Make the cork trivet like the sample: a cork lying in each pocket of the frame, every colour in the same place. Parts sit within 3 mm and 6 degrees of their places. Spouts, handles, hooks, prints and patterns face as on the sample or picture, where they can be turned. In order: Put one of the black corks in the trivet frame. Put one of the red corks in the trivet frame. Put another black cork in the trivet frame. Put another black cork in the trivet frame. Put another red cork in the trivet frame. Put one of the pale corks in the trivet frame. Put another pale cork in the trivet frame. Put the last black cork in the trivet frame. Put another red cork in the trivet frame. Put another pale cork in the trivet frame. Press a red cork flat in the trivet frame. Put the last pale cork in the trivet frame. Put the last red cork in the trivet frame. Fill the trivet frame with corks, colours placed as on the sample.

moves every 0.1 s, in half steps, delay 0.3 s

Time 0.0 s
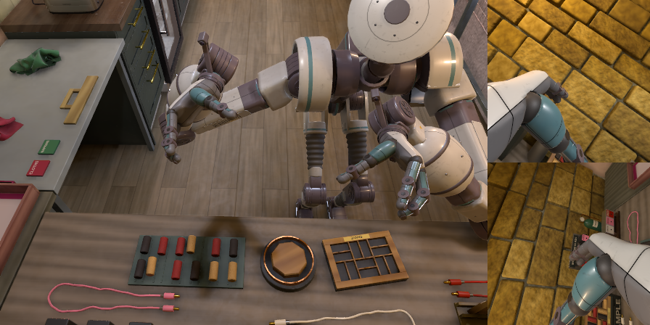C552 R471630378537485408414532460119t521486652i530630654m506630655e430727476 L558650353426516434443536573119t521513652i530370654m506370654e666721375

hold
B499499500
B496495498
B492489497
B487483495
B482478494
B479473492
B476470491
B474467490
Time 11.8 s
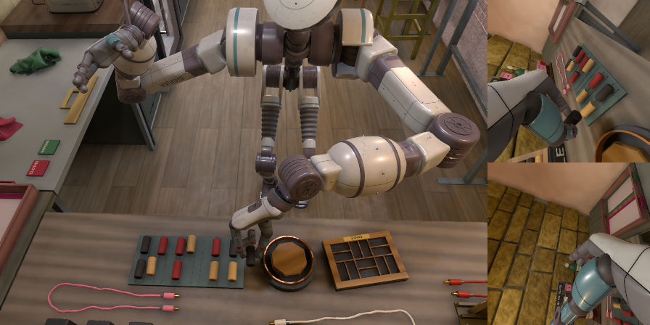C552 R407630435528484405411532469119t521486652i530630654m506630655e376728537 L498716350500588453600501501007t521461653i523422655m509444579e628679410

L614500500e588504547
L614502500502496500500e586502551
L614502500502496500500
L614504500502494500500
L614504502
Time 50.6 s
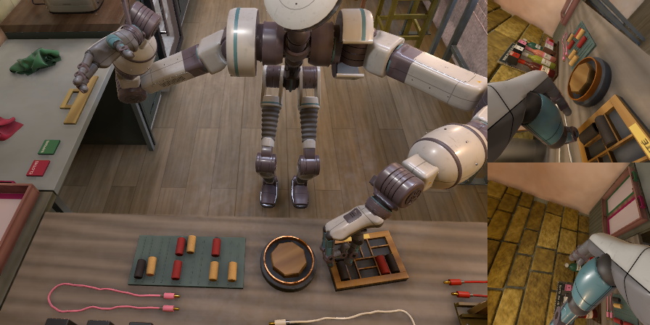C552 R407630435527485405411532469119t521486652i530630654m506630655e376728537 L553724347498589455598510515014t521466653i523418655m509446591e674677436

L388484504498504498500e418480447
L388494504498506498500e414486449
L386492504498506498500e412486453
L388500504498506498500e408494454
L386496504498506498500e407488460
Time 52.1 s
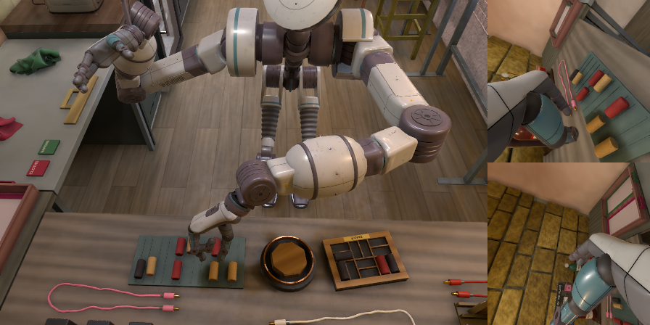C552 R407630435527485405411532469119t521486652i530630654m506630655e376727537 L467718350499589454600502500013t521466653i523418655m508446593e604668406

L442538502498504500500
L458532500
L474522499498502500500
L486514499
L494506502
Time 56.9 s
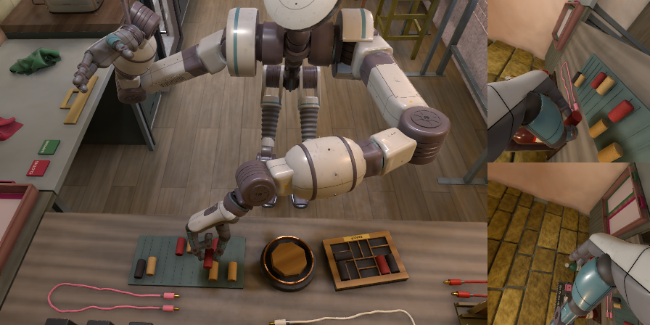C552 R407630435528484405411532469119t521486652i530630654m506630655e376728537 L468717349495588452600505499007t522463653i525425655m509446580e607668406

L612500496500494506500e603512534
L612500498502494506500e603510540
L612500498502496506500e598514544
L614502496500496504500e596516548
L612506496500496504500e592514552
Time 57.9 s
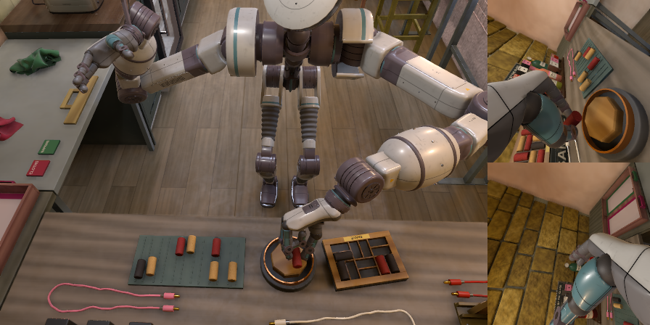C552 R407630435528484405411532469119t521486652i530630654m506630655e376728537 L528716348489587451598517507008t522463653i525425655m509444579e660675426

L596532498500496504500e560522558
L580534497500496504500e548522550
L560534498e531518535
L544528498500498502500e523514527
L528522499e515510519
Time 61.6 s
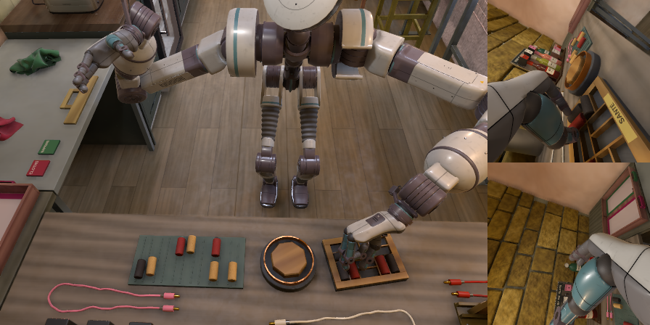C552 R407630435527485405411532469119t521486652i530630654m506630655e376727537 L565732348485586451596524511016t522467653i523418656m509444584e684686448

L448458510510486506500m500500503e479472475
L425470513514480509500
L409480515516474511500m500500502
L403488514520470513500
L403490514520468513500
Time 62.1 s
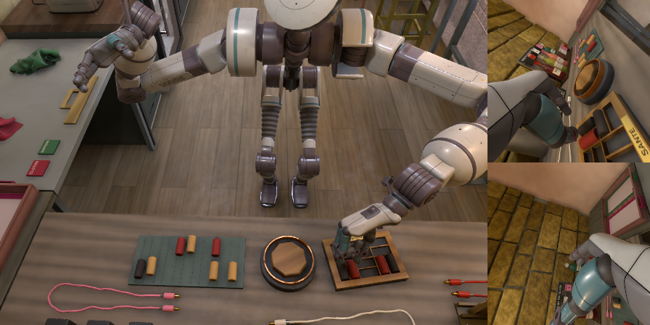C552 R407630435527485405411532469119t521486652i530630654m506630655e376727537 L560724349485587452595526517014t521466653i523418655m509446591e683682446

L403492516520468513500e440504446
L403492516517468515500e432506445
L403494516517470515500e430512447
L405498516518470513500e424516447
L405500516520468513500e416516447
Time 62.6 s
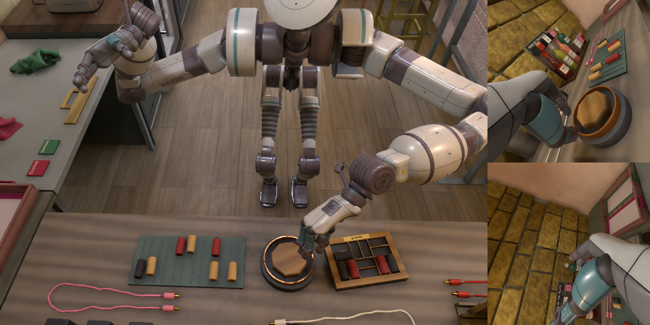C552 R407630435527485405411532469119t521486652i530630654m506630655e376727537 L536720353487592464584530545014t521466653i523418655m509446593e669681432

L405500516520468513500e416514451
L405498516518470513500e412512455
L405500516518470513500e406512456
L405502516518468513500e403512460
L407504516520468513500e401514464
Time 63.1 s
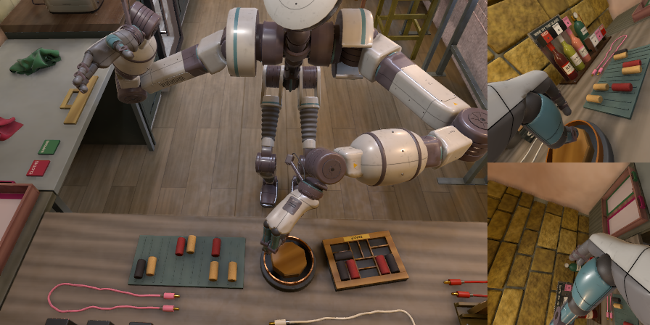C552 R407630435527485405411532469119t521486652i530630654m506630655e376727537 L509720358484596477562528573014t521466653i523418655m509446593e649684419

L405502516518470513500e401512470
L407504516518470513500e397512474
L407504516518470513500e395510478
L407508516520468513500e395510482
L407508514518470513500
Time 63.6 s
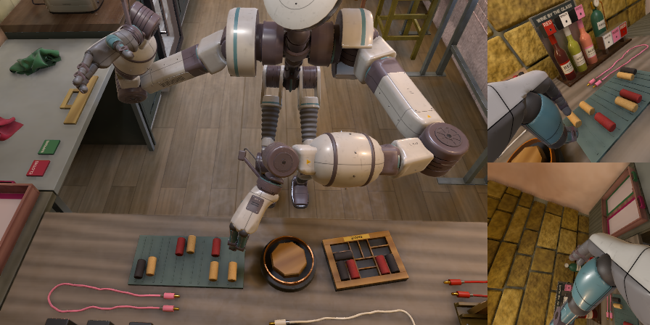C552 R407630435527485405411532469119t521486652i530630654m506630655e376727537 L485720362478597488537520591014t521466653i523418655m509446593e624687409

L415508515516472511500
L429510513514476509500
L446510510512480508500e436512502
L458510506508486506500e454506502
L474510505504490504500
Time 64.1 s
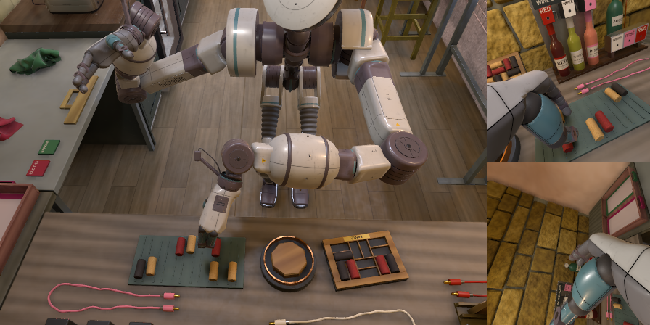C552 R407630435527485405411532469119t521486652i530630654m506630655e376727537 L462722366470595496510507599014t521466653i523418655m509446593e597691405

L486510503502494502500
L494504502
L498502500
hold
hold
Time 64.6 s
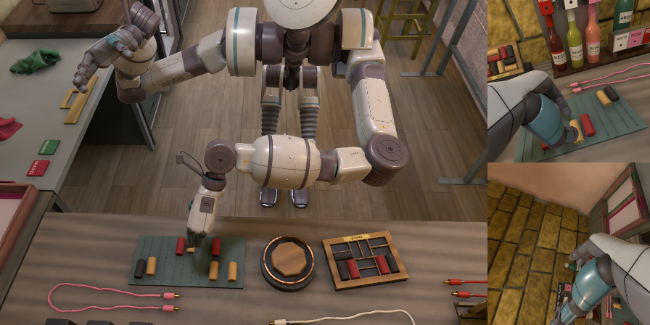C552 R407630435527485405411532469119t521486652i530630654m506630655e376728537 L454724368466594498499502600014t521466653i523418655m509446593e586693405

L500502500t500502500i500498500
L498506500t500506500i499495500
L498510500t500509500i499491500
L498514500t500511500i498489500
L498514500500498500500t500510500i499490500
L498516500
L498516500
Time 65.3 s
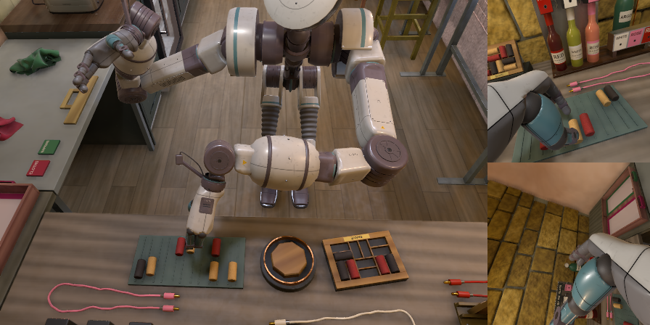C552 R407630435527485405411532469119t521486652i530630654m506630655e376728537 L453725368466594498499502600021t521470653i522414655m509446593e585694405

L498516498
L498516498
L500516500
L500516502e504504500
L500516500e504504500
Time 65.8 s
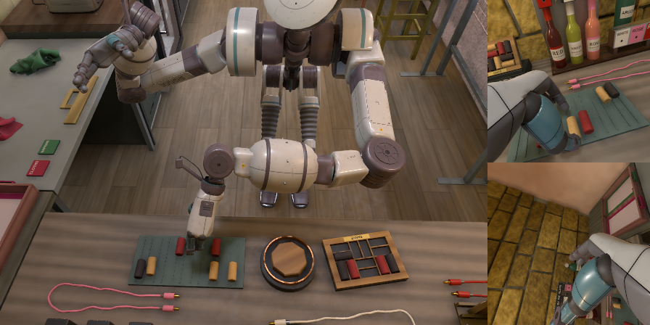C552 R407630435527485405411532469119t521486652i530630654m506630655e376728537 L453729368466594498498502600035t521480653i521404655m509446593e585696405

L500516500e502506500
L500518500e502510502
L500514500e502508502
L500510500e502502500
L500506500e502502500
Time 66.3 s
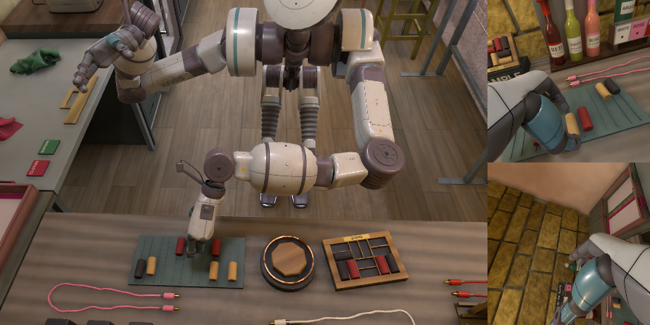C552 R407630435527485405411532469119t521486652i530630654m506630655e376728537 L453733368466594498499502600035t521480653i521404655m509446593e585698406

hold
hold
hold
Lt500496500i500502500
Lt500493500i500505500
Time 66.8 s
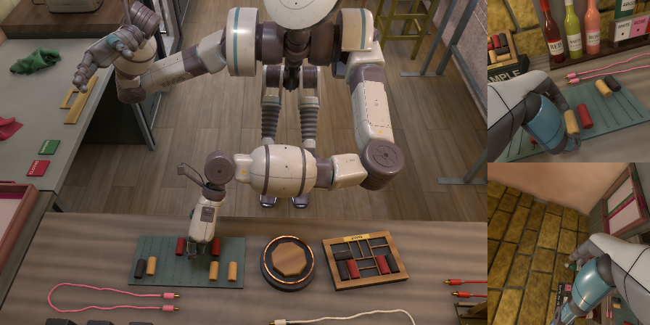C552 R407630435527485405411532469119t521486652i530630654m506630655e376727537 L453736368466594498498502600035t521480653i521404655m509446593e585699406

hold
Lt500495500i500505500
Lt500499500i500502500
Lt501495499i501506499m500500498
Lt501492498i501509498m500501496
Lt501491498
L500498500t501490499i501509499m500500496
L500490500m500500496
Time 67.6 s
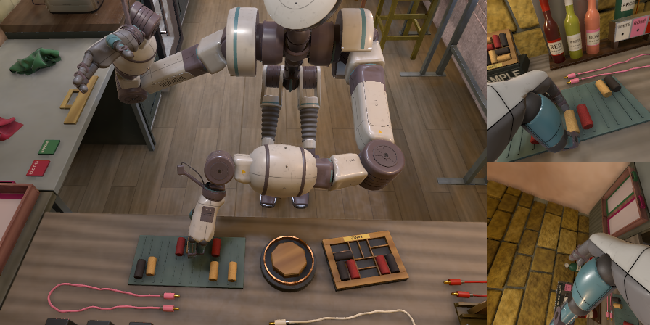C552 R407630435527485405411532469119t521486652i530630654m506630655e376728537 L453736368466594498499502600028t521475653i522408655m509446592e585699406

L502478500m500500496
L504462500500502500500m500500496
L512448500498506498500
L530438499494514494500i501510499m500500496e532458493
L552436498490524490500e556452494
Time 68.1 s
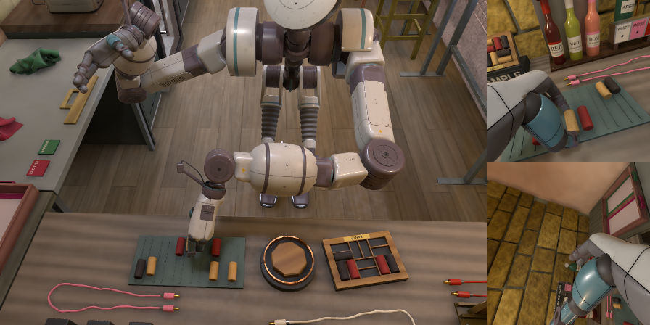C552 R407630435527485405411532469119t521486652i530630654m506630655e376728537 L453733368466594498499502600027t521474653i522408655m509446585e585698406

L572444497488530488500t500491498m500500497e580456497
L586458497489532486500m500499498e592466502
L594472498489532486500e598474506
L594480498489534486500e602480512
L594486496489534486500m500499499e605484518
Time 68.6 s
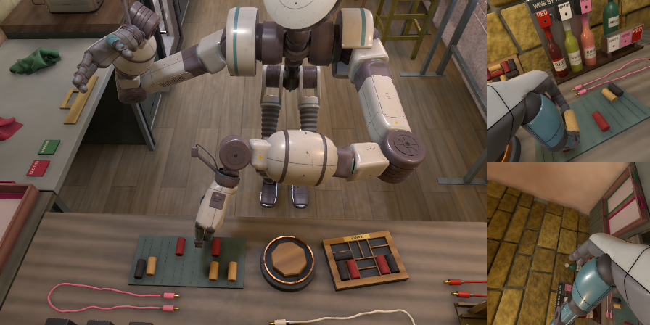C552 R407630435527484405411532469119t521486652i530630654m506630655e376728537 L462719367472596497514508599027t521474653i522408655m509446581e596689405

L594490498489534486500e601486522
L596494498487532485500e599488526
L596498498487532485500e597490530
L596498498489534486500e595490534
L596500498489534484500e593492538
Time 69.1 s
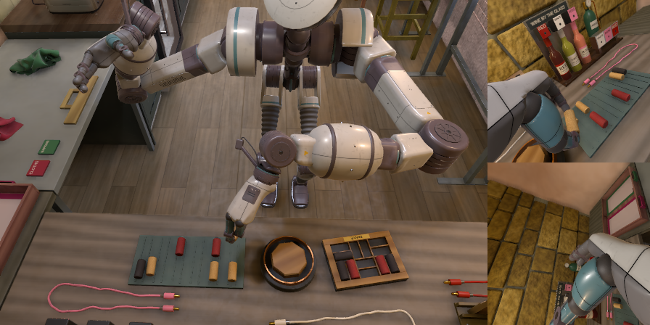C552 R407630435528484405411532469119t521486652i530630654m506630655e376728537 L487714367483598492543514589028t521475653i522408655m509444579e621683408

L596502498489532484500e587494539
L594502498489532486500e584492543
L594506498489534486500e584492547
L594504498489534486500
L596510498489532484500
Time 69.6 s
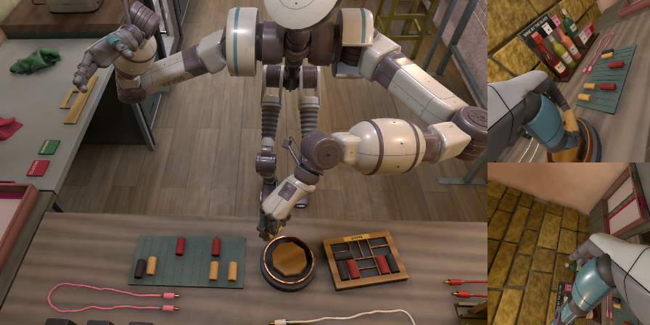C552 R407630435528485405411532469119t521486652i530630654m506630655e376728537 L514714366494598483571516568028t521475653i522408655m509444579e646681417

L596514498487532485500
L592522498487532485500
L590530497489532486500e562504552
L580534499491530486500
L568534499490526488500
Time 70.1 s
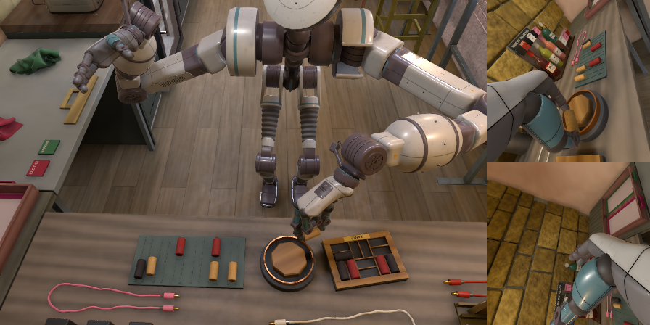C552 R407630435528485405411532469119t521486652i530630654m506630655e376728537 L539717365500596472590513543028t521475653i522408655m509444579e666681430

L550532500492520490500
L536528497494516492500
L522520499496510494500
L514514499498506496500
L508504500
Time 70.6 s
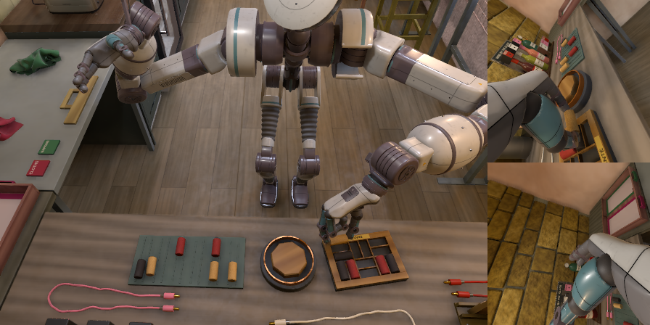C552 R407630435527485405411532469119t521486652i530630654m506630655e376728537 L556725365502593464598506520028t521475653i522408655m509444579e679684442

hold
L500500500
hold
hold
hold
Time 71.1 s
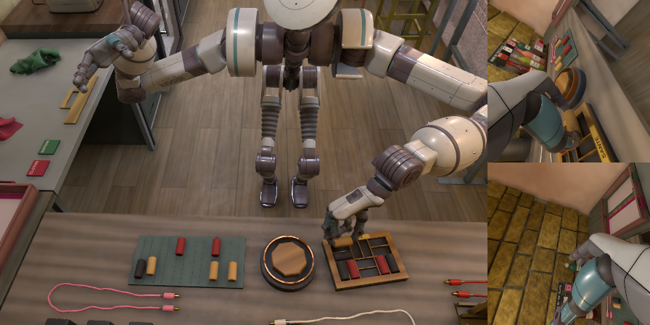C552 R407630435527485405411532469119t521486652i530630654m506630655e376728537 L559727365503593462599504516028t521475653i522408655m509444579e681685444

L500510500
L500522502
L500530502500500502500
L500528500e506506506
L500520498
L500510498
